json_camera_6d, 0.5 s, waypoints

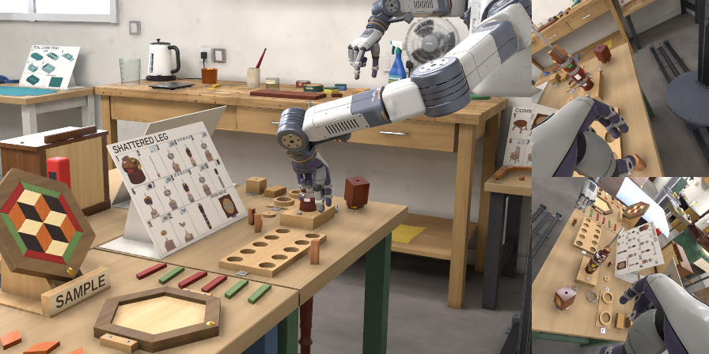R 304 -314 2266, -1 97 23, -73 15 -67, 43, tips 15 7 124, 15 87 126, 6 44 74, -10 40 66, -22 39 59. L 131 61 1714, 16 97 19, -24 23 -94, 32, tips 15 -24 124, 24 -70 126, 6 -71 126, -10 -40 66, -21 -39 59. Base. Camera 587, 0 -97 -23
{"right": {"position": [0.304, -0.314, 2.266], "rotation": [0.684, 0.174, -0.708, -0.730, 0.154, -0.666], "gripper": 0.043, "thumb": [0.015, 0.007, 0.124], "index": [0.015, 0.087, 0.126], "middle": [0.006, 0.044, 0.074], "ring": [-0.010, 0.040, 0.066], "little": [-0.022, 0.039, 0.059]}, "left": {"position": [0.131, 0.061, 1.714], "rotation": [0.958, -0.104, -0.267, -0.239, 0.227, -0.944], "gripper": 0.032, "thumb": [0.015, -0.024, 0.124], "index": [0.024, -0.070, 0.126], "middle": [0.006, -0.071, 0.126], "ring": [-0.010, -0.040, 0.066], "little": [-0.021, -0.039, 0.059]}, "base": [0.000, 0.000, 0.000]}

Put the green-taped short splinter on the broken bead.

{"right": {"position": [0.305, -0.314, 2.266], "rotation": [0.684, 0.174, -0.709, -0.730, 0.153, -0.667], "gripper": 0.043, "thumb": [0.015, 0.006, 0.124], "index": [0.015, 0.087, 0.126], "middle": [0.006, 0.044, 0.074], "ring": [-0.010, 0.040, 0.066], "little": [-0.021, 0.039, 0.059]}, "left": {"position": [0.118, 0.118, 1.732], "rotation": [0.920, -0.094, -0.381, -0.356, 0.212, -0.910], "gripper": 0.032, "thumb": [0.015, -0.024, 0.125], "index": [0.024, -0.070, 0.126], "middle": [0.006, -0.070, 0.126], "ring": [-0.010, -0.040, 0.066], "little": [-0.021, -0.039, 0.059]}, "base": [0.000, 0.000, 0.000]}
